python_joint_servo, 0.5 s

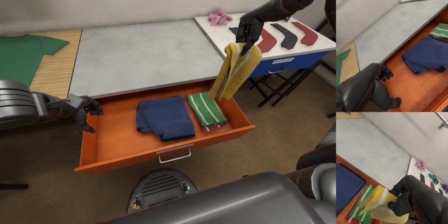R joints 91 72 -50 110 82 -97 34, 451 -361 417, -10 2 -99, 99 0 -10, 4, tips 9 31 124, 21 49 125, 3 51 127, -13 48 122, -27 49 109. L joints 119 62 -111 138 70 -64 73, 377 167 264, -17 -9 -98, -97 19 15, 61, tips 15 -9 124, 21 -85 125, 4 -85 125, -12 -85 121, -28 -87 109. Torso joints 213. Base. Head -14 52. Camera 123 -19 653, 50 -15 -85, -24 -97 3
right.servo_j([1.580, 1.257, -0.871, 1.923, 1.431, -1.688, 0.601])
right.gripper.move(0.004)
right.move_thumb(0.009, 0.031, 0.124)
right.move_index(0.021, 0.049, 0.125)
right.move_middle(0.003, 0.051, 0.127)
right.move_ring(-0.013, 0.048, 0.122)
right.move_little(-0.027, 0.049, 0.109)
left.servo_j([2.074, 1.074, -1.946, 2.406, 1.226, -1.116, 1.279])
left.gripper.move(0.061)
left.move_thumb(0.015, -0.009, 0.124)
left.move_index(0.021, -0.085, 0.125)
left.move_middle(0.004, -0.085, 0.125)
left.move_ring(-0.012, -0.085, 0.121)
left.move_little(-0.028, -0.087, 0.109)
torso.move(0.213)
base.move(0.000, 0.000, 0.000)
head.move(-0.248, 0.899)

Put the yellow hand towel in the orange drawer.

right.servo_j([1.550, 1.308, -0.865, 1.976, 1.448, -1.659, 0.615])
right.gripper.move(0.000)
right.move_thumb(0.021, 0.073, 0.103)
right.move_index(0.018, 0.026, 0.112)
right.move_middle(0.006, 0.036, 0.119)
right.move_ring(-0.012, 0.042, 0.119)
left.gripper.move(0.060)
left.move_little(-0.027, -0.087, 0.109)
